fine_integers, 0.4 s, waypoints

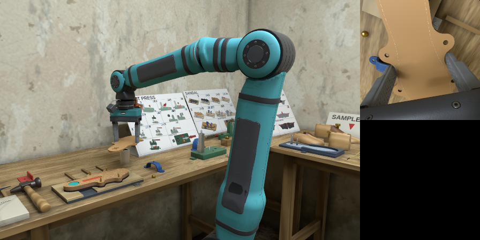R 498 -90 126, -1 -1 -100, 97 26 -1, 75. Camera -189 782 386, 46 -87 -17, -89 -46 0
49837,-8961,12622,19095,24929,-164,7450

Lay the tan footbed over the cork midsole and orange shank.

55059,1383,9921,24790,19383,-43,6477
